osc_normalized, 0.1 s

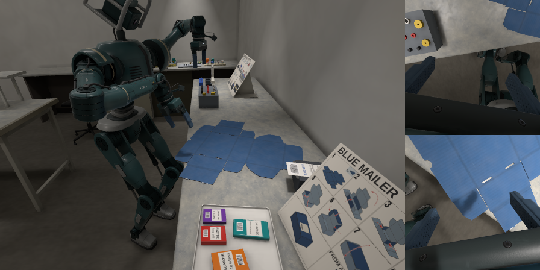R 365 -111 146, 33 19 -92, 92 -28 28, 110. L 281 307 325, 0 0 -100, 0 -100 0, 110. Base. Camera 794 -857 551, -36 81 -47, 92 39 -4

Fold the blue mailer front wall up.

[-0.037, -0.035, -0.018, -0.026, 0.045, -0.031, -1.00, 0.000, 0.000, 0.000, 0.000, 0.000, 0.000, -1.00, 0.000, 0.000, 0.000]
